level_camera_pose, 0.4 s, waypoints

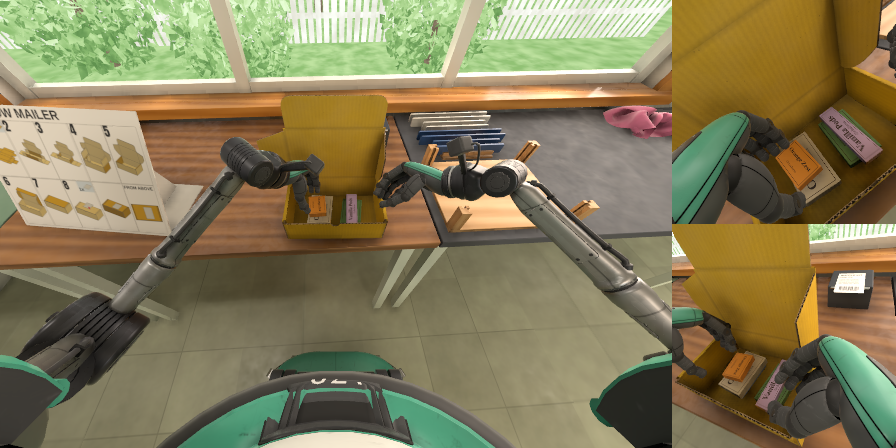R 106 379 343, -70 70 -14, -15 5 99, 20, tips 16 30 124, 21 65 125, 4 66 125, -12 66 122, -28 68 110. L -62 416 373, 21 98 -4, -20 0 -98, 53, tips 15 -13 124, 21 -82 126, 4 -81 125, -12 -81 122, -27 -83 109. Base. Head 0 48. Camera 1295, 0 82 58, 100 0 0
R526595336430570486485505599020t500500500i500500500m500500500r500500500l500500500 L485604343521598496480500402053t500500500i500500500m500500500r500500500l500500500 B500500500 E500500

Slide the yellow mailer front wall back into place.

R501600337459590487477503597012t500500501i500500501m500499500l500499500 L457604347548588500496502400052t500501500i500501500
